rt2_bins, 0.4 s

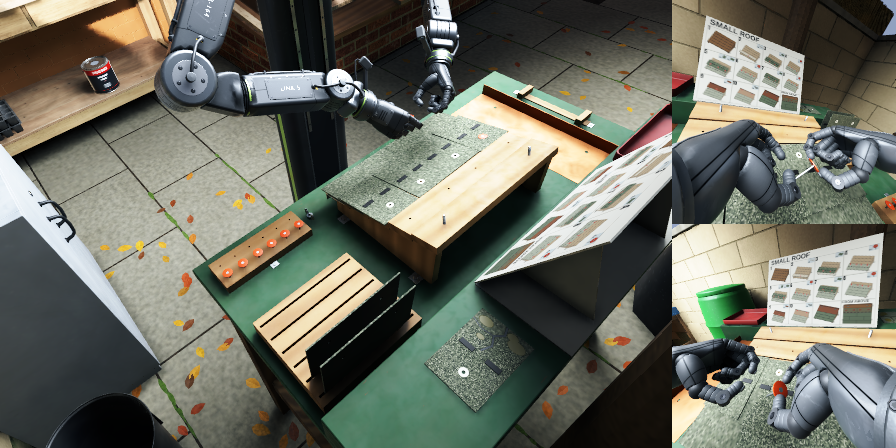R 345 -35 995, -8 75 -66, 100 6 -5, 8, tips 14 24 91, 15 53 91, 5 37 55, -8 35 49, -18 34 44. L 344 8 1002, 1 -85 -52, -100 -1 0, 7, tips 15 -25 91, 15 -54 92, 5 -37 62, -8 -33 55, -18 -33 48. Base. Camera 899 -661 1625, -53 37 -76, 64 76 -8

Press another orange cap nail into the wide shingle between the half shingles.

0 128 128 128 128 128 128 255 128 128 128 128 128 128 128 128 128 128 128 128 128 128 128 128 138 134 128 128 128 232 128 128 128 128 128 128 128 128 128 128 128 128 128 128 128 128 128 128
